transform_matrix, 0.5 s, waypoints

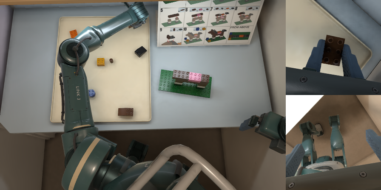R 316 -169 376, 0 0 -100, 0 -100 0, 110. L 632 413 68, 27 37 -89, 82 -57 1, 31. Base. Camera 112 84 1028, 24 12 -96, 45 -89 0
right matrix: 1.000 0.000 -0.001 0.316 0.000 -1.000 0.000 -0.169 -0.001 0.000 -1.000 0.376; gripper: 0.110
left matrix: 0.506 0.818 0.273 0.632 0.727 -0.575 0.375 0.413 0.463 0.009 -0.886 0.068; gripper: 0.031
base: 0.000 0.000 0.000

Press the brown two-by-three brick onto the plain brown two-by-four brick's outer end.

right matrix: 1.000 0.000 0.000 0.316 0.000 -1.000 0.000 -0.169 0.000 0.000 -1.000 0.376
left matrix: 0.837 0.313 0.448 0.569 0.280 -0.950 0.140 0.359 0.469 0.008 -0.883 0.118; gripper: 0.020
